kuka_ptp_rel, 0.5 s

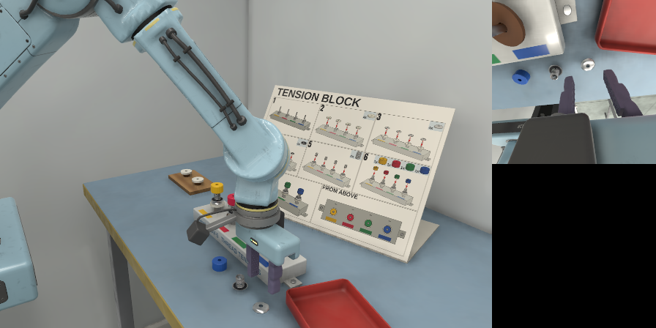R joints 43 44 3 97 -15 46 -52, 472 -353 54, 0 0 -100, 4 -100 0, 41. Torso joints 518. Camera 161 -805 427, 51 79 -34, 84 -54 0

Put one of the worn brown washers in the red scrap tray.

PTP_REL {A1 -6.25, A2 0.82, A3 3.59, A4 -3.37, A5 -4.20, A6 3.54, A7 -4.96}
